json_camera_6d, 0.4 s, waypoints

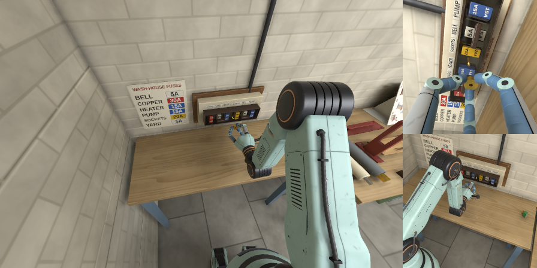R 186 -34 762, -19 -70 69, -28 71 64, 18, tips 0 -14 145, 14 9 145, -18 10 147. Base. Head -3 48. Camera 1535, 0 -67 -75
{"arm": {"position": [0.186, -0.034, 0.762], "rotation": [0.939, 0.070, 0.337, -0.284, 0.712, 0.642], "gripper": 0.018, "thumb": [0.000, -0.014, 0.145], "index": [0.014, 0.009, 0.145], "middle": [-0.018, 0.010, 0.147]}, "base": [0.000, 0.000, 0.000], "head": [-0.044, 0.842]}

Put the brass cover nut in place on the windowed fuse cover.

{"arm": {"position": [0.184, -0.063, 0.785], "rotation": [0.954, 0.020, 0.299, -0.231, 0.684, 0.692], "gripper": 0.002, "thumb": [-0.001, 0.001, 0.137], "index": [-0.007, 0.001, 0.133], "middle": [0.008, -0.004, 0.129]}, "base": [0.000, 0.000, 0.000], "head": [-0.044, 0.842]}
